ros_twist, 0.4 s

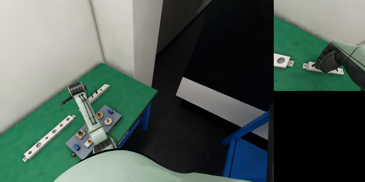R 730 122 87, 0 0 -100, 98 19 0, 0, tips 20 44 149, 21 69 150, 8 53 83, -13 48 74. Base. Camera 100 -31 819, 58 -26 -77, -41 -91 0

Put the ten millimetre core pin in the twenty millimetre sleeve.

twist: {linear: {x: -0.128, y: -0.018, z: 0.103}, angular: {x: 0.01, y: 0.01, z: 0.00}}
gripper: {position: 0.000}
thumb: {thumb_x: 0.000, thumb_y: 0.000, thumb_z: 0.000}
index: {index_x: 0.000, index_y: 0.000, index_z: 0.000}
middle: {middle_x: 0.000, middle_y: 0.000, middle_z: -0.003}
ring: {ring_x: 0.000, ring_y: 0.002, ring_z: -0.004}
cmd_vel: {linear: {x: 0.000, y: 0.000}, angular: {z: 0.000}}
